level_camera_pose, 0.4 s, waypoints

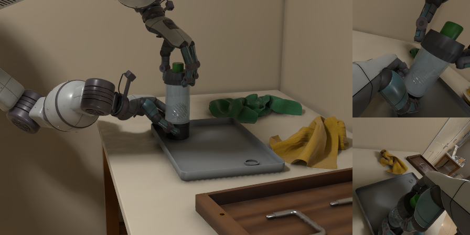R 3 319 1464, 1 100 0, 68 0 -74, 72, tips 21 11 153, 29 105 155, 5 103 154. L -5 462 1463, 81 58 -7, -8 -1 -100, 62, tips 21 -16 153, 30 -99 154, 5 -99 155. Camera 498, 0 29 96, 100 0 0
R501580616501600500568500426072t500500500i500500500m500500500 L499615616581558493492499400062t500500500i500500500m500500500

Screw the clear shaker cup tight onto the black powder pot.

R501580616500600500593500463086t501492500i500508500m500509500 L499615616582558493492500400047t501464492i500522496m501515497
